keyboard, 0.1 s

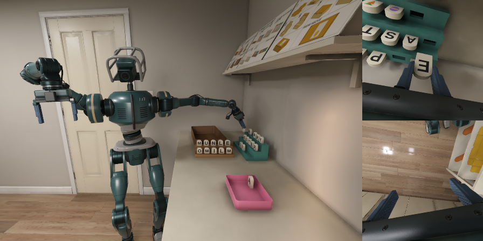R -509 128 664, 0 100 0, 95 0 32, 110. L 499 345 1297, 47 88 -1, 3 0 100, 35. Base. Camera 1315, -1 21 98, 100 2 0

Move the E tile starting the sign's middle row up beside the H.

L> d3 r3 s16 x10
